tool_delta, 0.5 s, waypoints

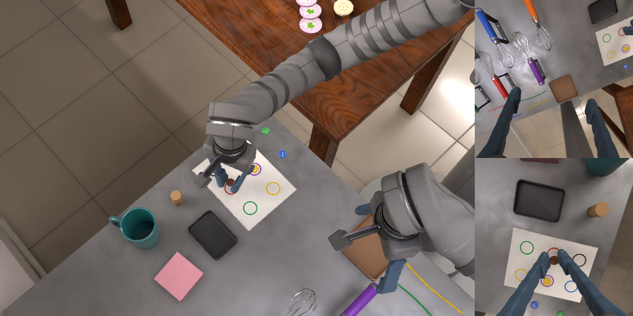R -48 1136 440, -5 99 -9, -90 0 43, 16. L 214 931 237, 0 100 0, -16 0 99, 124. Camera 1185, -2 92 40, 100 3 0

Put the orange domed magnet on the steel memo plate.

R499500519500500500498 L500500500
